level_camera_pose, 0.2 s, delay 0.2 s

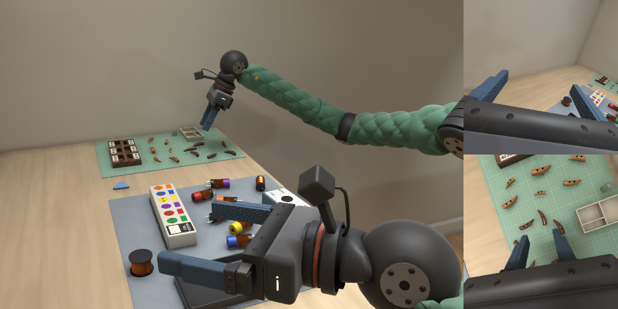R -84 402 1268, -44 89 -10, -22 0 97, 42. L -35 248 389, -92 7 39, 39 2 92, 110. Camera 490, 0 37 93, 100 0 0
R479600567456589490478500597042 L491562347408507539539502592110

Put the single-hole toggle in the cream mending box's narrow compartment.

R477602569457590491479500598042
